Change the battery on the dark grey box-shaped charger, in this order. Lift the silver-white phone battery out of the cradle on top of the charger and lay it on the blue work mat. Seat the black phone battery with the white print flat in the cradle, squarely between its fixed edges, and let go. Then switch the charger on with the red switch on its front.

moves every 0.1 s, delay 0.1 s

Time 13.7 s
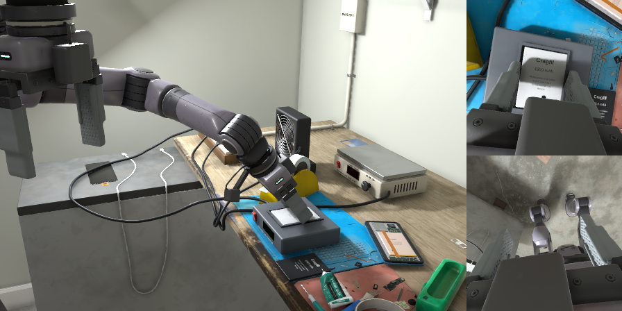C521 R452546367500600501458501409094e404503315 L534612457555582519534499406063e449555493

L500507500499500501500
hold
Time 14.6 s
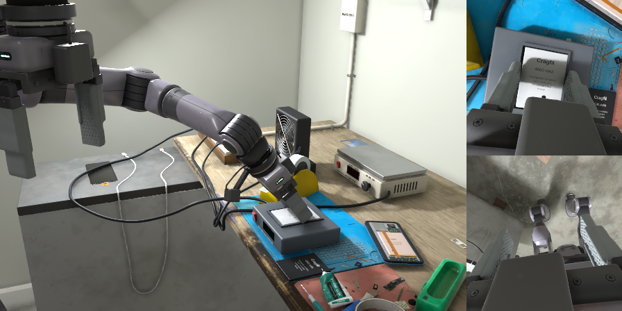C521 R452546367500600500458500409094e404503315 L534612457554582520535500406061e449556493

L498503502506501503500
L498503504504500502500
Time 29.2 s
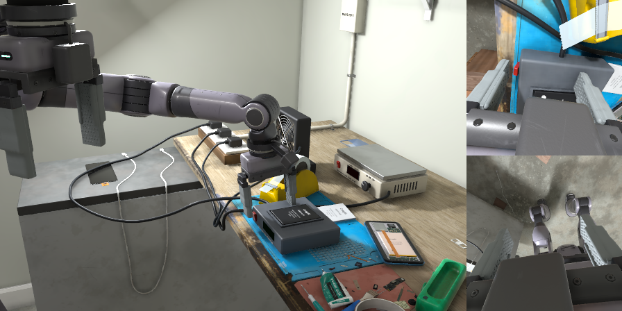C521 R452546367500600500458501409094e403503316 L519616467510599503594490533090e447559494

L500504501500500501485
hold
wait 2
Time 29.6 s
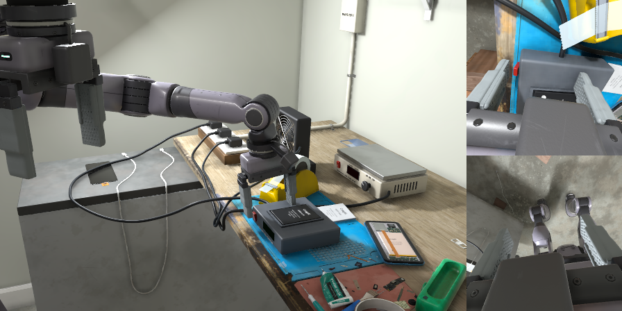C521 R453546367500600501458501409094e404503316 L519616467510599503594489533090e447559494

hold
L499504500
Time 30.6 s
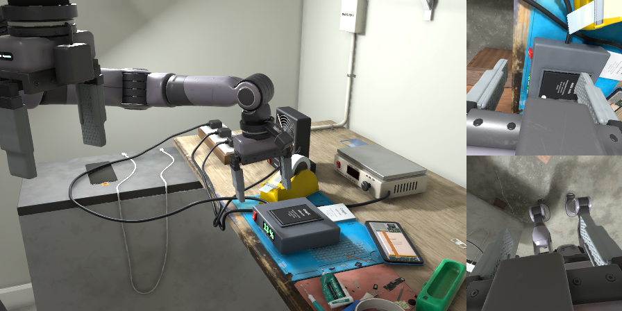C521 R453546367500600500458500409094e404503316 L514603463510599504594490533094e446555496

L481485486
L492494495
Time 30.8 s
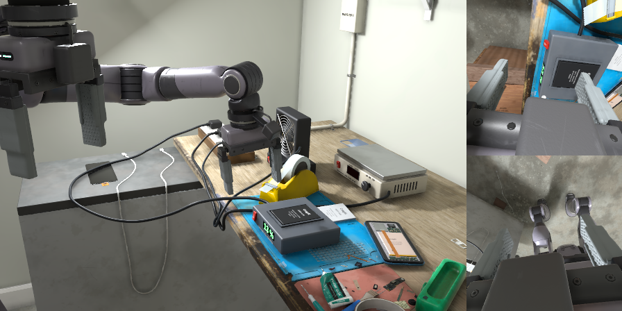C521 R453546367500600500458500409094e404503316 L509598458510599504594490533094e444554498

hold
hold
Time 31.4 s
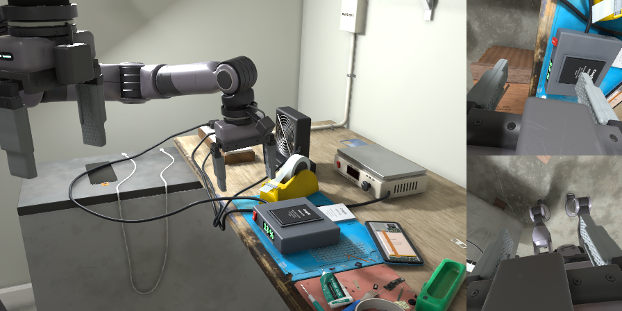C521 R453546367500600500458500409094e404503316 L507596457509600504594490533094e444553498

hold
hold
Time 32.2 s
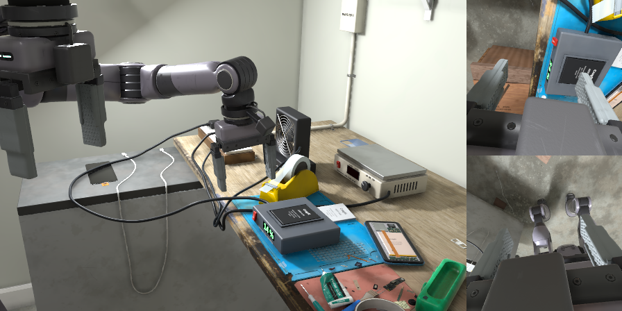C521 R453546367500600500458500409094e403503316 L507596457509600504594490533094e444553498

hold
hold
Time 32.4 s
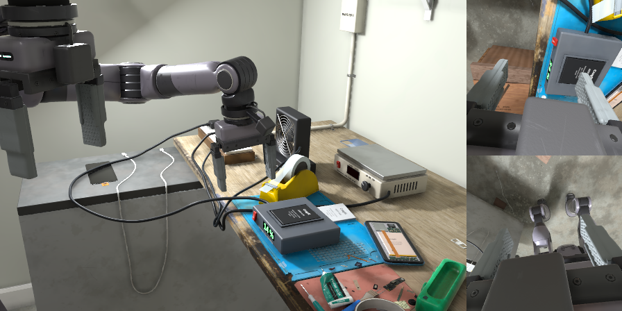C521 R453546367500600500458500409094e403503316 L507596457509600504594490533094e444553498

done
